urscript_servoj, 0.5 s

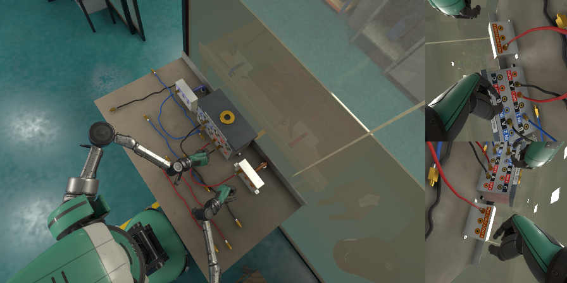R joints 58 29 -68 104 6 -70 0, 584 -56 182, 64 -49 -58, 61 79 0, 6, tips 15 32 125, 15 62 125, 7 44 74, -10 41 66, -21 39 60. L joints 108 49 -125 112 18 -54 36, 583 212 180, 58 56 -59, -70 72 0, 6, tips 15 -31 124, 15 -62 125, 7 -44 74, -10 -40 66, -21 -39 59. Torso joints 336. Base. Camera 310 -78 1354, 28 24 -93, 81 -58 9
servoj([1.0154, 0.5030, -1.1913, 1.8154, 0.1080, -1.2281, 0.0033]) # right
rq_move(239) # right
set_thumb([0.015, 0.032, 0.125]) # right
set_index([0.015, 0.062, 0.125]) # right
set_middle([0.007, 0.044, 0.074]) # right
set_ring([-0.010, 0.041, 0.066]) # right
set_little([-0.021, 0.039, 0.060]) # right
servoj([1.8830, 0.8561, -2.1843, 1.9588, 0.3203, -0.9412, 0.6322]) # left
rq_move(238) # left
set_thumb([0.015, -0.031, 0.124]) # left
set_index([0.015, -0.062, 0.125]) # left
set_middle([0.007, -0.044, 0.074]) # left
set_ring([-0.010, -0.040, 0.066]) # left
set_little([-0.021, -0.039, 0.059]) # left
set_torso([0.336])
set_base([0.000, 0.000, 0.0000])

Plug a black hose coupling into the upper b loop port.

servoj([1.0181, 0.4931, -1.1944, 1.8102, 0.1050, -1.2342, 0.0025]) # right
set_thumb([0.015, 0.031, 0.125]) # right
set_middle([0.007, 0.044, 0.075]) # right
servoj([1.8834, 0.8659, -2.1866, 1.9601, 0.3158, -0.9332, 0.6323]) # left
rq_move(236) # left
set_middle([0.006, -0.044, 0.074]) # left
set_little([-0.022, -0.039, 0.059]) # left
set_base([0.004, -0.103, -0.0001])
